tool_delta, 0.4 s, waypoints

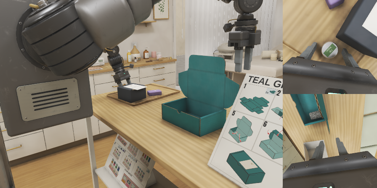R 339 141 762, 0 100 0, 83 0 55, 39. L -100 358 1330, 33 93 -17, -45 0 -89, 83. Base. Camera 1271, -1 28 96, 100 5 0

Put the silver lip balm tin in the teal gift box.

R500500500 L500500500500500500460 B499500500
